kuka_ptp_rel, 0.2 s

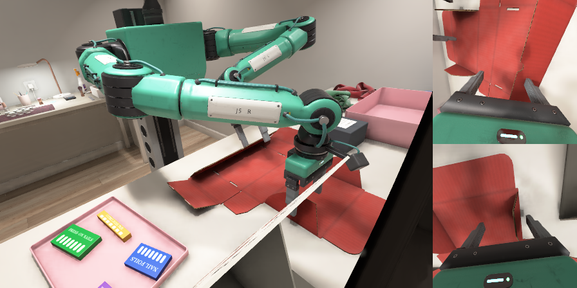R joints 86 10 -97 51 91 -82 43, 760 -78 823, 0 -1 -100, -3 -100 1, 94. L joints 95 23 -109 121 55 -79 14, 521 32 849, 49 -2 -87, -87 3 -49, 94. Torso joints 555. Base. Camera 940 -463 1184, -69 55 -46, 66 75 -9

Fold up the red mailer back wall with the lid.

R: PTP_REL {A1 -0.77, A2 3.51, A3 0.43, A4 2.43, A5 -0.94, A6 0.47, A7 -0.99}
L: PTP_REL {A1 -0.01, A2 0.06, A3 -0.02, A4 0.06, A5 -0.05, A6 0.01, A7 0.03}
L: GRIP(93.9)
